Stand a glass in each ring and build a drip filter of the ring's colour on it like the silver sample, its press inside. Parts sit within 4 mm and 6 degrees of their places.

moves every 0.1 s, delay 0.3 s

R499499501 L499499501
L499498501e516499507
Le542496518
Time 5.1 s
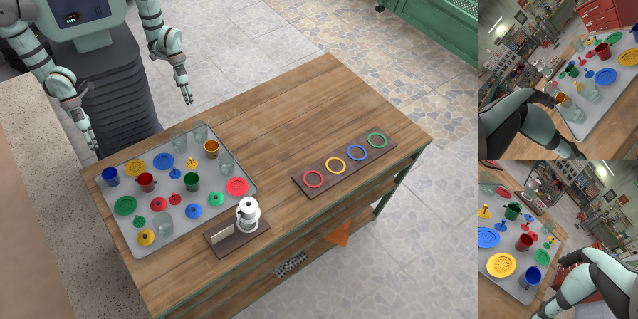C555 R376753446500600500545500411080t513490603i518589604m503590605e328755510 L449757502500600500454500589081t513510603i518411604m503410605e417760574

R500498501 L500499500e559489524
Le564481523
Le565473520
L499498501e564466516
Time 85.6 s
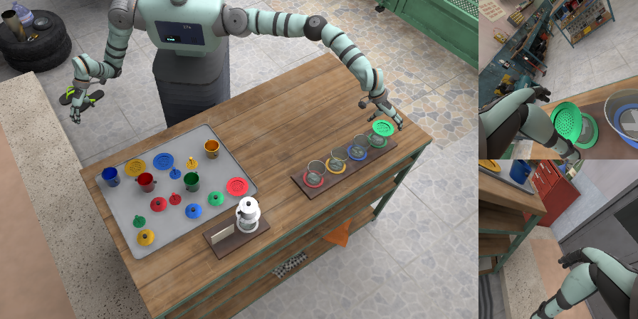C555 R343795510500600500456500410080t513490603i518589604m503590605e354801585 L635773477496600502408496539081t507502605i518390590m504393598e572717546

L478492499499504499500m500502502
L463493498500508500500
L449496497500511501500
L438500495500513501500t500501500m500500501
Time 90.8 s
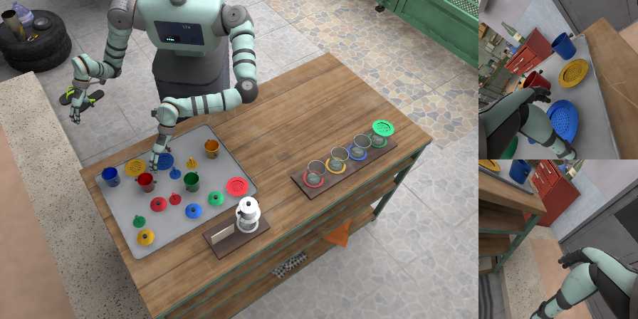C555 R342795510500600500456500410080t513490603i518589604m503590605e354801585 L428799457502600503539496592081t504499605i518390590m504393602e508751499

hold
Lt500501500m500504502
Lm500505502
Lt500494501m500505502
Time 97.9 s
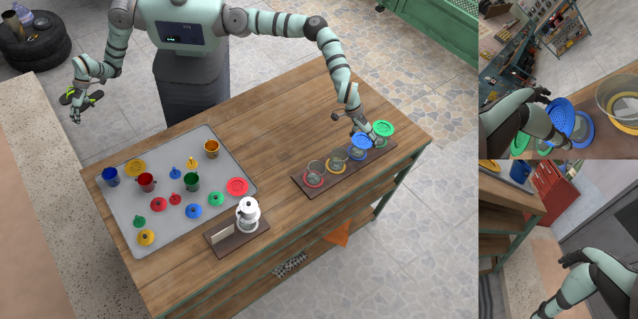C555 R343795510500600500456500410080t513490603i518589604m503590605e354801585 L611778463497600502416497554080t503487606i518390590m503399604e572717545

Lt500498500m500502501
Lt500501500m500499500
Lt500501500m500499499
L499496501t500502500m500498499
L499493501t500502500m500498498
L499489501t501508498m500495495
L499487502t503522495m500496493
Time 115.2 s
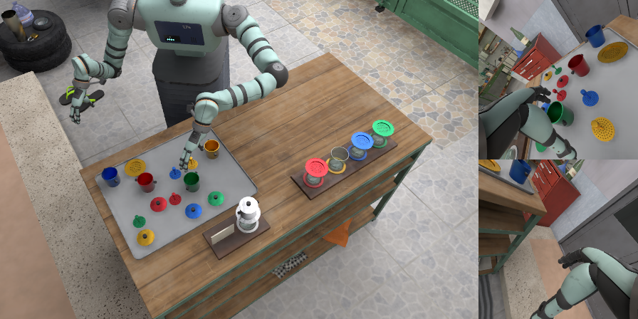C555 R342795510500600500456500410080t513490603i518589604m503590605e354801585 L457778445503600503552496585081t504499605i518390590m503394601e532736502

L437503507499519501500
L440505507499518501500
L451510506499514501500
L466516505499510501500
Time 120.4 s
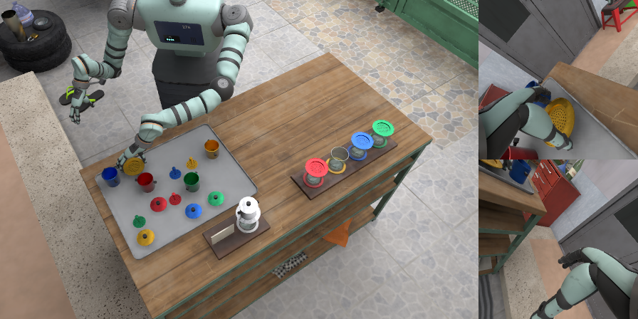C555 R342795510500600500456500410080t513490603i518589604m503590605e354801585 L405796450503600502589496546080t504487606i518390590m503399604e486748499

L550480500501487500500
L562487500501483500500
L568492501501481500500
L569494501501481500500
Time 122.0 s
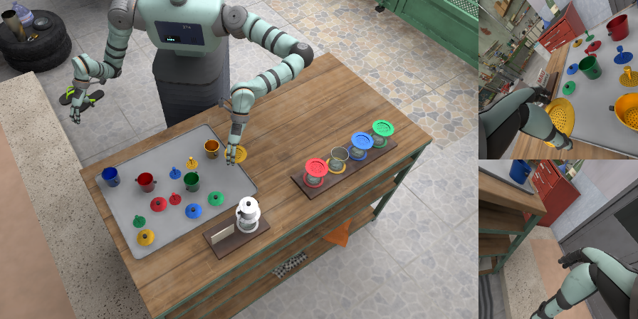C555 R342795510500600500456500410080t513490603i518589604m503590605e354801585 L500775449500600503515497599080t504487606i518390590m503399604e559727522

L568493500500481499500
L568494500500481499500
L567494500500480499500
L567493500500480499500
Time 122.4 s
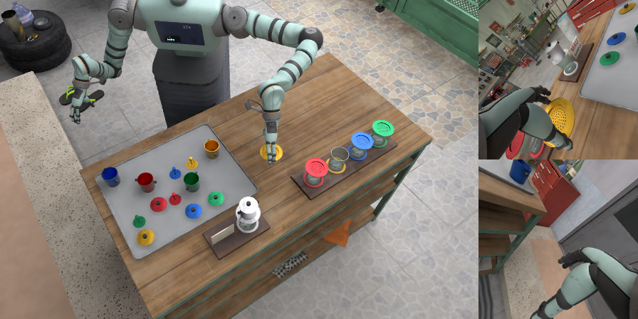C555 R342795510500600500456500410080t513490603i518589604m503590605e354801585 L531772449498600503485497599080t504487606i518390590m503399604e567720534

L567494500500481499500
L565494500500481499500e499500498
L556497501500483499500e498502495
L544500501500487499500e497504493
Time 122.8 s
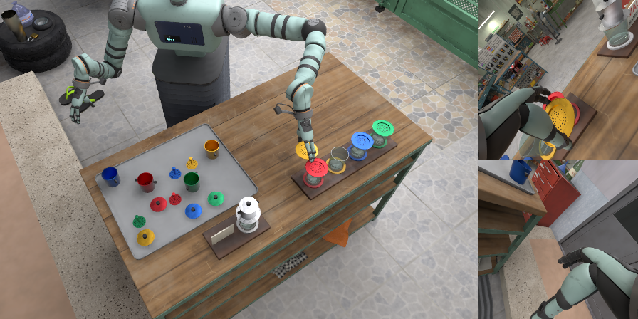C555 R343795510500600500456500410080t513490603i518589604m503590605e354801585 L561770449498600503456496590080t504487606i518390590m503399604e570717541

L527503501500492499500e498506493
L510502500
L502500500
hold
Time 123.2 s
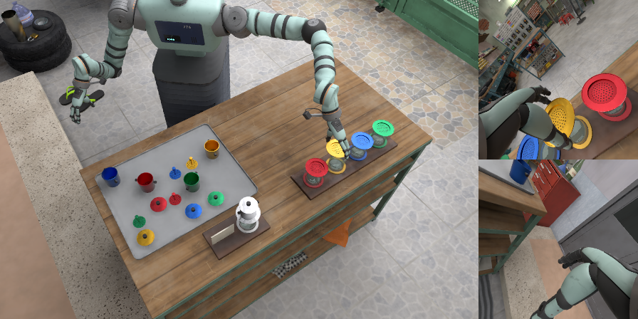C555 R343795510500600500456500410080t513490603i518589604m503590605e354801585 L586770449497600503435496576080t504487606i518390590m503399604e569717540

hold
hold
hold
hold
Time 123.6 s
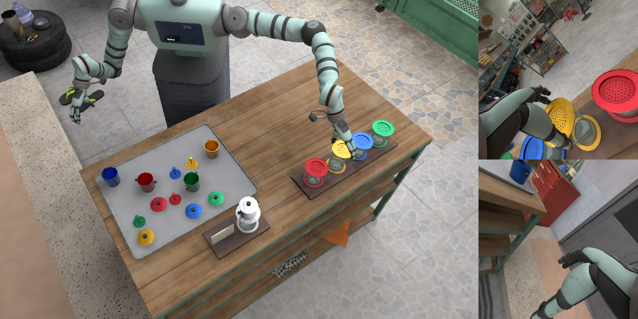C555 R343795510500600500456500410080t513490603i518589604m503590605e354801585 L589771448497600503433496574080t504487606i518390590m503399604e569718539

L497498501
hold
L498498502
hold
L499498501
hold
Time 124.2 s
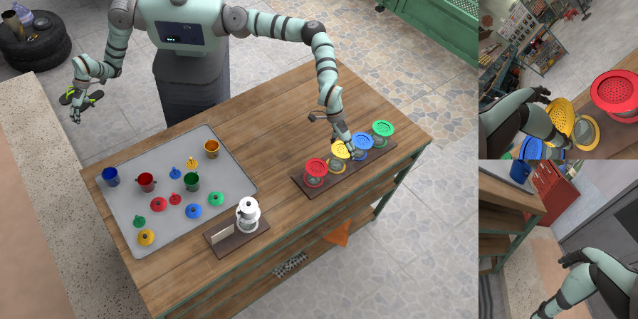C555 R343795510500600500456500410080t513490603i518589604m503590605e354801585 L589771448497600503433496575080t504487606i518390590m503399604e569718539

L499499501
L499502502
L499507502
L499510502
L499511502
L498509502
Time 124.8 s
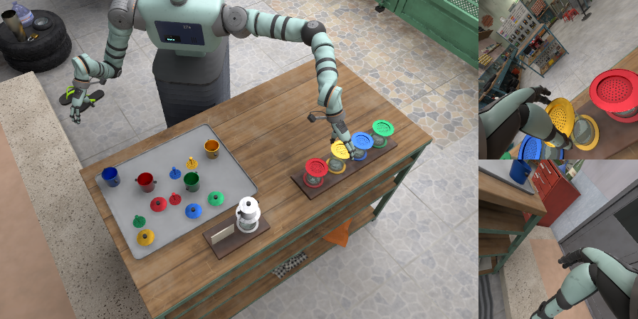C555 R343795510500600500456500410080t513490603i518589604m503590605e354801585 L589772448497600503433496575080t504487606i518390590m503399604e569718539

L499506502
L499503501
hold
hold
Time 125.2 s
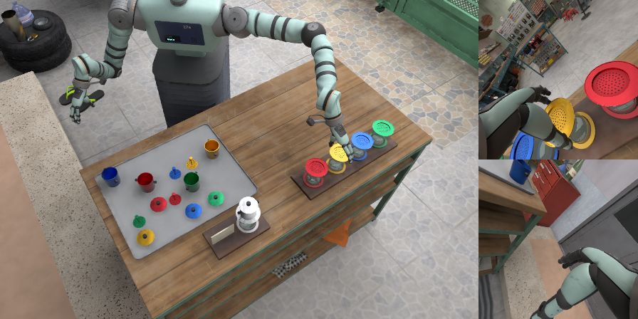C555 R343795510500600500456500410080t513490603i518589604m503590605e354801585 L588777449497600503433496575080t504487606i518390590m503399604e569720539

Lt500494500m500506502
Lt500497500m500502501
Lt500501500m500499500
Lt500501500m500499499
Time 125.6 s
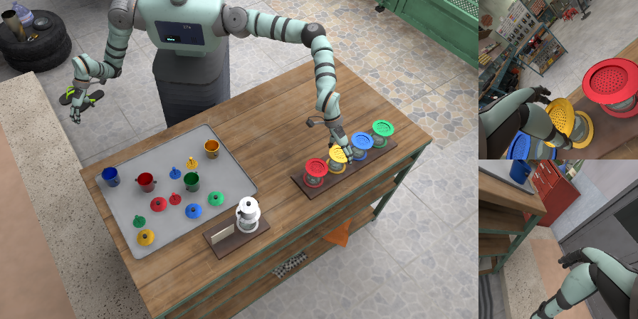C555 R343795510500600500456500410080t513490603i518589604m503590605e354801585 L588778449497600503433496575080t504487606i518390590m503399604e569720539

L499494501499500499500t500502500m500498499
L497490502498500498500t500502500m500498498
L489486503498503498500t500505499m500496497
L477483504498508499500t503519496m500495493
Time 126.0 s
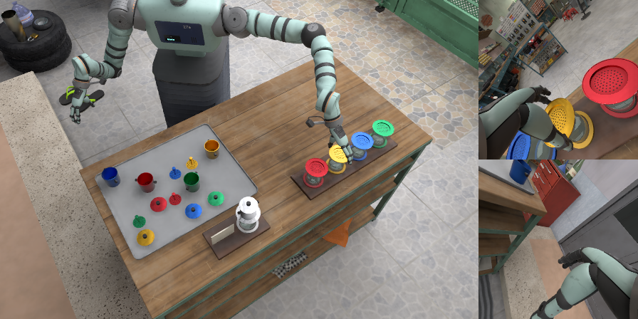C555 R343795510500600500456500410080t513490603i518589604m503590605e354801585 L588778449497600503433496575081t504488606i518390590m503398603e569720539

L460486506499514500500t504531490m500493491
L447492508500519500500t506533486
L439496509500522500500t504523488m501496494
L436499509500523500500t504513491
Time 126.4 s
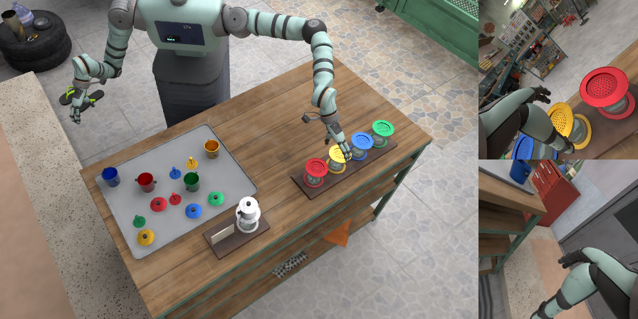C555 R343795510500600500456500410080t513490603i518589604m503590605e354801585 L583773449500600500438500578081t505495606i518390590m503394600e570717542

L435502509501523501500t503506495m500500498
L435504509501523501500t502503497
L435504509500523501500
L435505509500523501500
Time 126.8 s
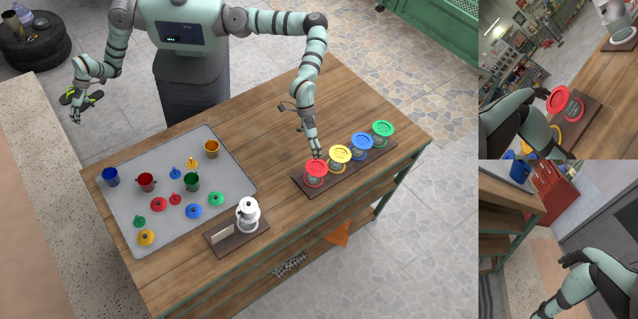C555 R342795510500600500456500410080t513490603i518589604m503590605e354801585 L558772453501600499465501594081t511528592i518390590m504389591e571714545

L435505509501523501500e492512480
L435505509501523501500e492513478
L435505509500523501500e488516474
L435506509500523501500
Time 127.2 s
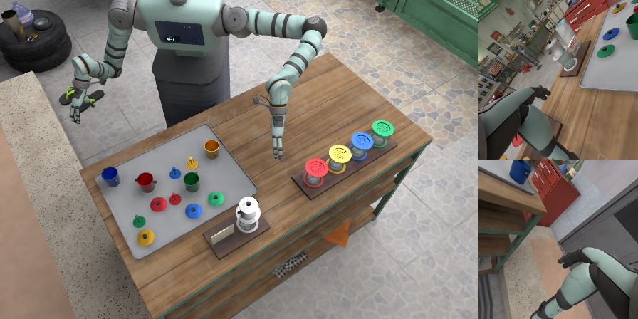C555 R342795510500600500456500410080t513490603i518589604m503590605e354801585 L530774456501600499498501600081t513531589i518390590m503389591e570717541

L436505510500523501500
L438506509500523500500
L446507508500519500500
L458508506500515501500
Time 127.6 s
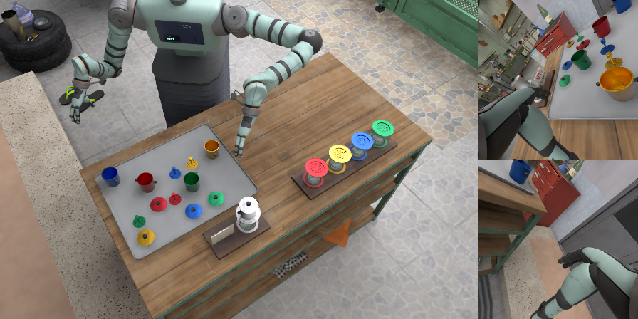C555 R342795510500600500456500410080t513490603i518589604m503590605e354800585 L502777460500600500533500595081t513531589i518390590m503389591e565723530

L475506504500509501500
L489504503500504501500
hold
hold
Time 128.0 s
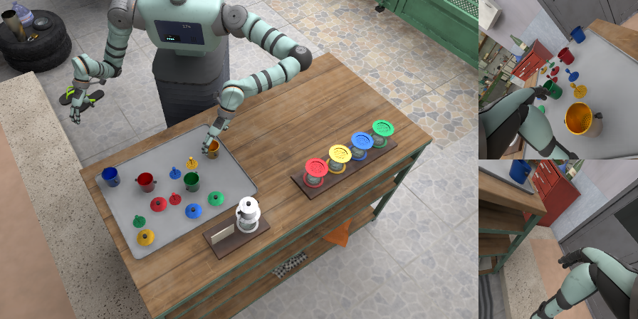C555 R342795510500600500456500410080t513490603i518589604m503590605e354800585 L478781462501600500559500581081t513531589i518390590m503389591e556732519

hold
hold
hold
L501499501
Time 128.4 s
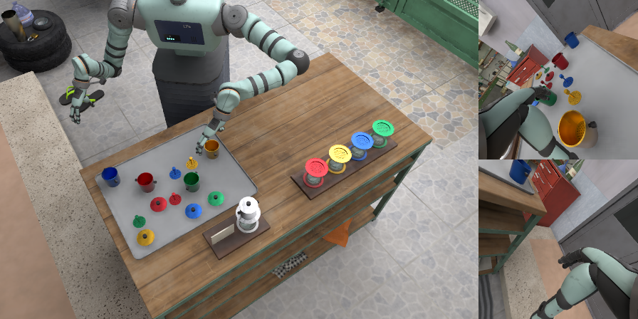C555 R342795510500600500456500410080t513490603i518589604m503590605e354800586 L475783463500600500561500579081t513531589i518390590m503389591e555733517

hold
L501499501
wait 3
Lt500499501i500503502m500501501
Lt501493506i500509508m500506505
Lt501487511i500513511m500510509
Lt501483512i500519512m500517512
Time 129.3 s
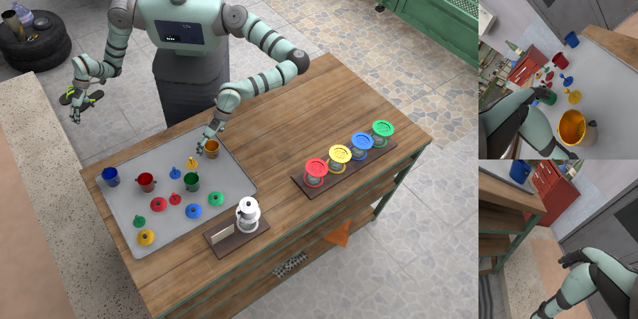C555 R342795510500600500456500410080t513490603i518589604m503590605e354800586 L476783463500600500561500579081t513531589i518390590m503389591e555733518

Lt500486507i500513507m500512508
Lt499491504i500508504m500511506
hold
hold
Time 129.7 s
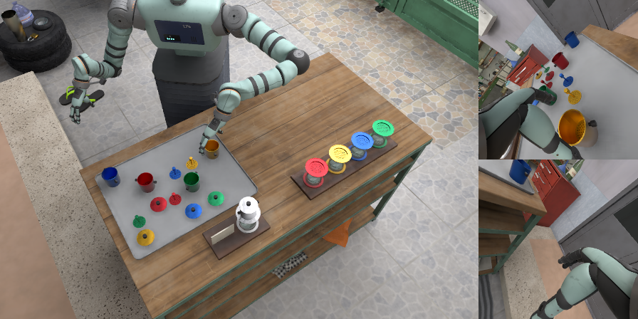C555 R342795510500600500456500410080t513490603i518589604m503590605e354800586 L476783463500600500561500579081t514517601i518406602m503402601e555733518

L500501501t500496501i500503501m500504500
L499505501t500495501i500505501m500505500
L499513501t500494501i500505501m500505500
L499518501t500494500i500502500m500505500
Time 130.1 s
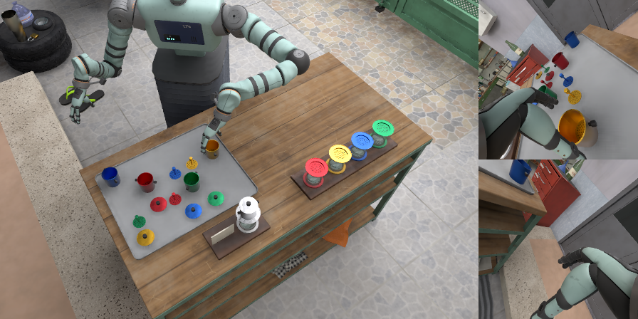C555 R342795510500600500456500410080t513490603i518589604m503590605e354800586 L476783463500600500561500579081t513510603i518412605m503410605e555733518

L500515501t500495500i500499499m500505500
L500509501t500495500i500497498m500505500
L500503501t500495500m500505500
L500500501t500495500m500505500
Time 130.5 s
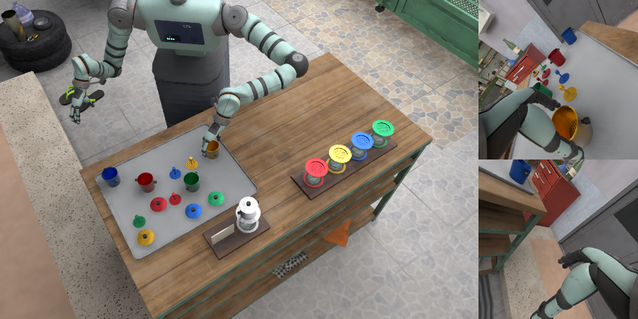C555 R342795510500600500456500410080t513490603i518589604m503590605e354800586 L476790463500600500561500579071t513502605i517421607m503417605e554736518

Lt500495500i501492498m500505500
Lt500495500m500505500
Lt500495500m500505500
Lt500495500m500505500
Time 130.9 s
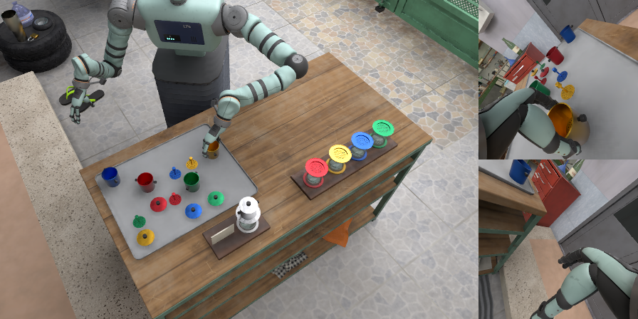C555 R342795510500600500456500410080t513490603i518589604m503590605e354800586 L476792463500600500561500579063t513497604i517421607m503423605e554738518

Lt500496500m500505500
Lt500501500m500502500
Lt500495500i500504501
Lt500488499i499508502m500503499
Lt501482498i499510502m500505499
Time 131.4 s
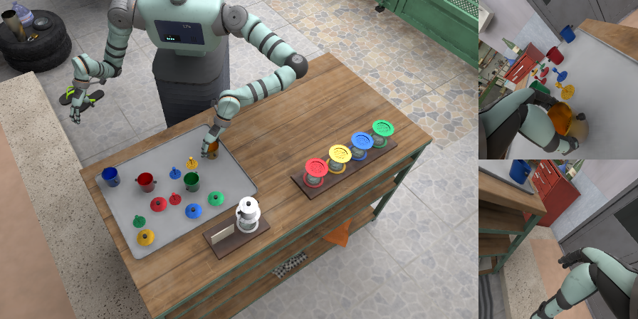C555 R342795510500600500456500410080t513490603i518589604m503590605e354800586 L476792463500600500561500579059t513492604i518413605m503429605e554738518

Lt500485498m500507499
Lt500486498i500507501m500511499
hold
L500498501m501511499
L500495501i500503500
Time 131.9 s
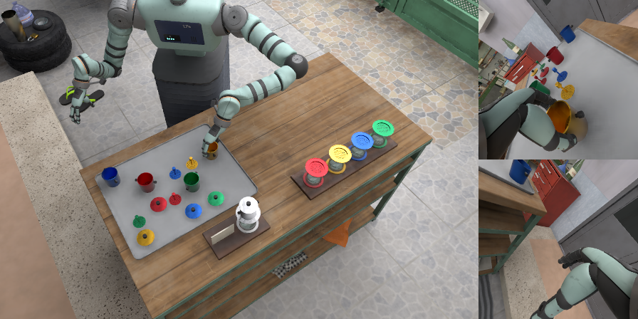C555 R342795510500600500456500410080t513490603i518589604m503590605e354800586 L476792463500600500561500579051t513487604i517421607m503427605e554738518

L503490501500499500500
L512482500500495500500
L523477498500490500500
L540477495500482500500
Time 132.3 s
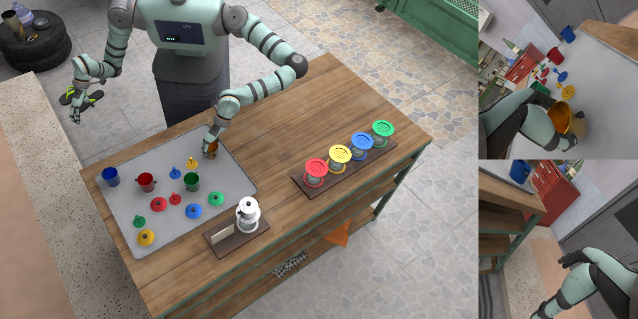C555 R342795510500600500456500410080t513490603i518589604m503590605e354800586 L476791463500600500561500579050t514488605i517423607m503428606e554738518

L555479494500476500500
L562481493500473500500
L565483492500472499500
L565483492500471499500
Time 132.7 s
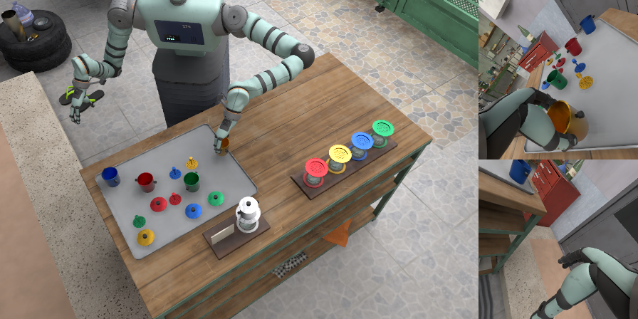C555 R342795510500600500456500410080t513490603i518589604m503590605e354800586 L489782461500600500543500590050t514488605i517424607m503428606e560731523

L565482492500471499500t499485497
L565482492500471499500
L566482493500471499500
L566483493500471499500
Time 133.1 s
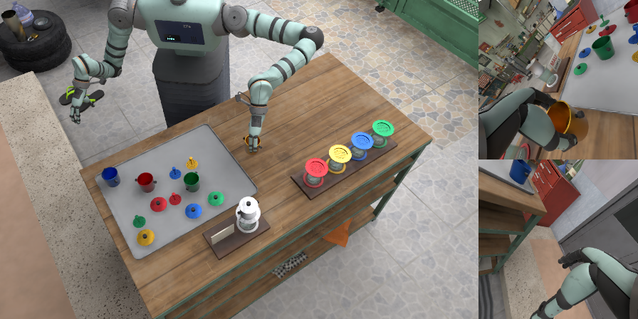C555 R342795510500600500456500410080t513490603i518589604m503590605e354800586 L518775457500600500502500600049t514488605i517424607m503428606e567721535

L565483492500471500500
L565484492500471499500
L566487492500471499500
L566491492500471499500
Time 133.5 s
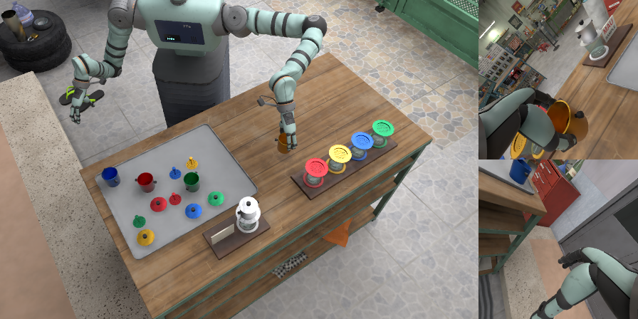C555 R342795510500600500456500410080t513490603i518589604m503590605e354800585 L547767454499600500459500591049t513487604i518423607m503427606e570715542

L564494492500471499500
L556499494500475498500e493510480
Re499502497 L544503496500480498500e491509481
L526503497499487499500
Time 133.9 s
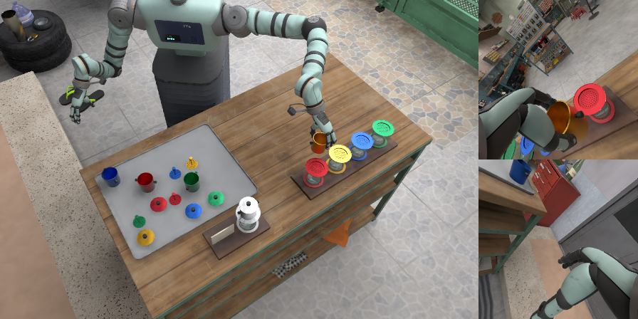C555 R343795510500600500456500410080t513490603i518589604m503590605e354800585 L576763450499600500424499565049t513487604i518423607m503427606e569715541

L511503499
L503500500500498498500
hold
L499498501
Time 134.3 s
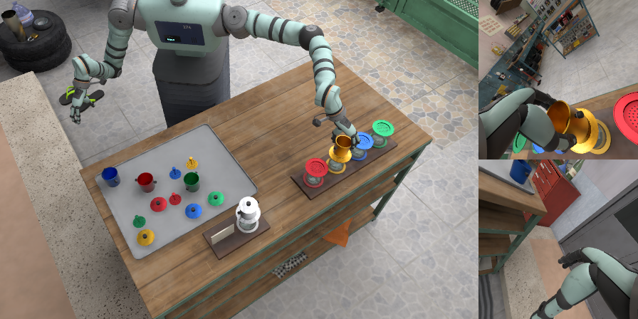C555 R343795510500600500456500410080t513490603i518589604m503590605e354801585 L592764448499600500410499544049t513487604i518423607m503427606e567719534

hold
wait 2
L498498502
L497497502
hold
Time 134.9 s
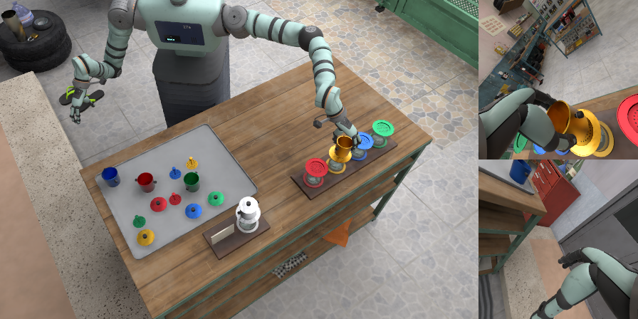C555 R343795510500600500456500410080t513490603i518589604m503590605e354801585 L593765448500600500410500543049t513487604i518423607m503427606e566719533

hold
hold
L500500501501500500500
L500502501502500499500
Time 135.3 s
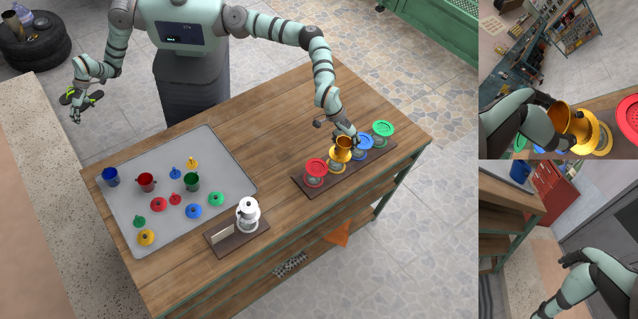C555 R343795510500600500456500410080t513490603i518589604m503590605e354801585 L592765448500600500410500543049t513487604i518423607m503427606e566719533

L499504502502500499500
L499506502502500499500
L499507502
L499505501
L499503501
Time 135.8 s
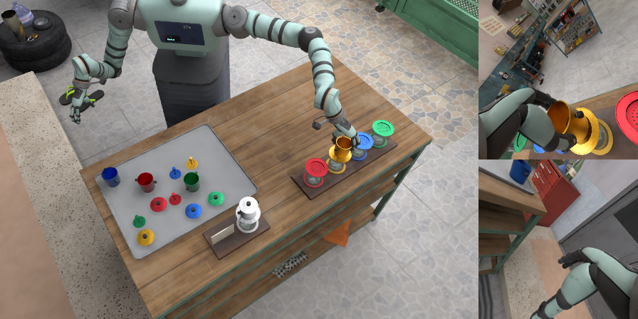C555 R343795510500600500456500410080t513490603i518589604m503590605e354801585 L592766448501600503410500543049t513487604i518423607m503427606e566720533

hold
Lt499486498m501512498
hold
hold
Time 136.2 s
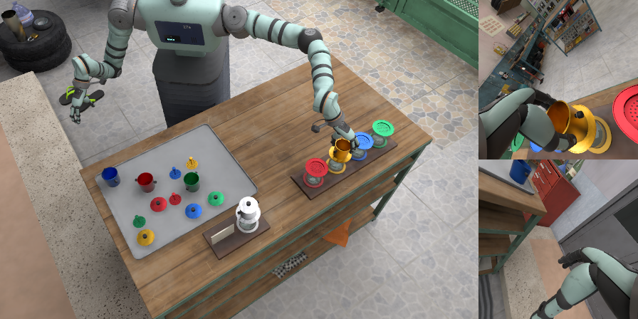C555 R343795510500600500456500410080t513490603i518589604m503590605e354801585 L592770448502600504410500543049t513487604i518423607m503427606e566721532

L500498501499500500500t500493499i500501500m500506499
L500498502498500501500t501500500i500499500m499500500
L499498502497500501500t500501500m500499500
L499498502497500501500t500501500i500498500m500498500
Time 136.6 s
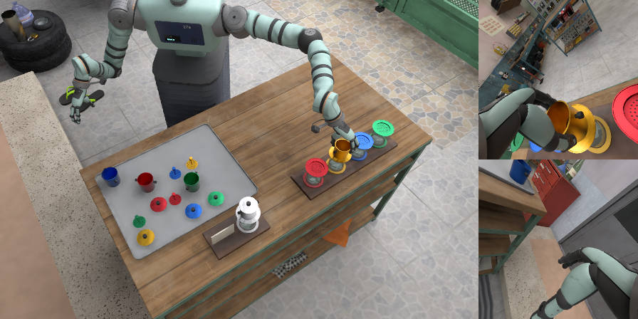C555 R343795510500600500456500410080t513490603i518589604m503590605e354801585 L592770448502600504410500543050t513488604i518423607m504427606e566721532

Lt500501500i500498500m500498500
L499497501t500502500i500497500m500497500
L499494501t500513500i500494499m500492500
L499490501t500516500i500494498m500491500
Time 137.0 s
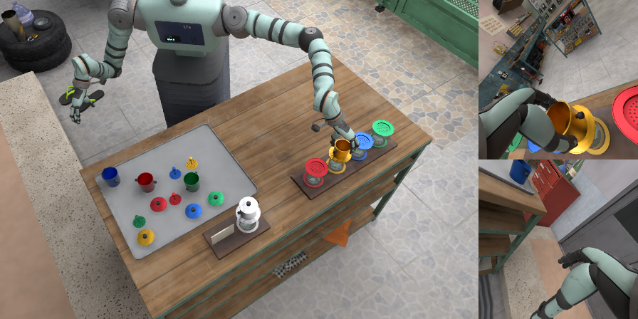C555 R343795510500600500456500410080t513490603i518589604m503590605e354801585 L592770448500600500410500543053t513490604i518422607m503426606e567721534

L495481501500501500500i500494499
L489475500i500496499
L473478497500503500500i500496499
L458485494500504500500
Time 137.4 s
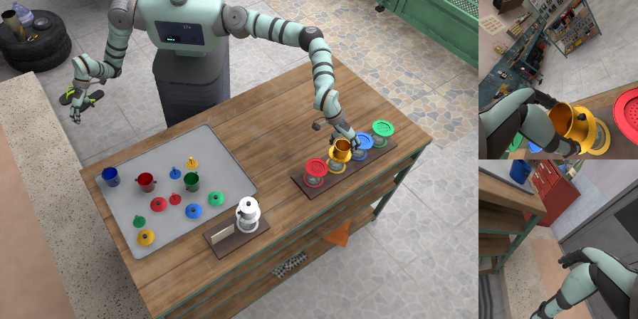C555 R343795510500600500456500410080t513490603i518589604m503590605e354801585 L592768448500600500410500543071t513500605i518416606m503418606e567720534

L446494492500505500500
L439502491500506500500i500501500
L437506491500507500500
L436509491501507500500i500502500
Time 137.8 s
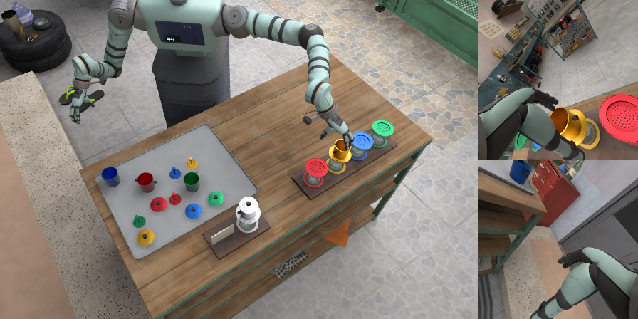C555 R343795510500600500456500410080t513490603i518589604m503590605e354801585 L581760446500600500412500547080t513506604i518412604m503416606e566718533

L436510491501507501500i500501500e482508475
L437510491500506501500e479507474
L437509491500506501500
L437509491500507500500
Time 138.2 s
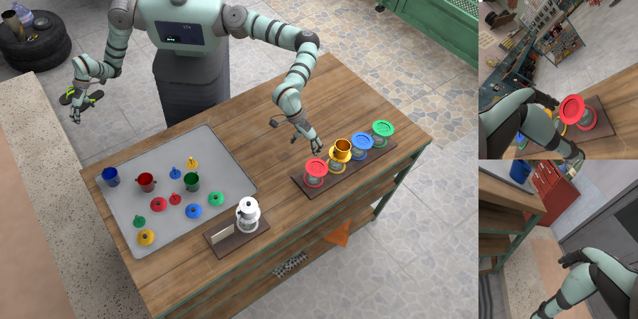C555 R343795510500600500456500410080t513490603i518589604m503590605e354801585 L554763442501600500417501555078t513506604i518416606m503416606e561721526

L437510491500507500500
L437510491500506501500
L437509491500506501500
L437509491499507500500
